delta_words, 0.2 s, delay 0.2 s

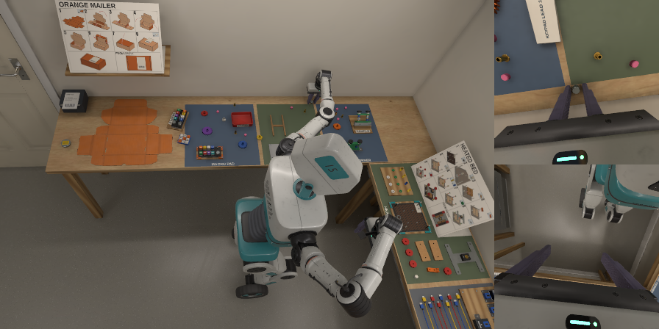R 607 1329 422, 0 100 0, -9 0 100, 128. L 560 1580 1417, -1 99 14, -100 0 -9, 29. Base. Camera 2394, 8 86 51, 100 -10 0

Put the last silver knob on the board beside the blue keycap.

R right 0 L up 2 tipaway 0 close 29 B500500500
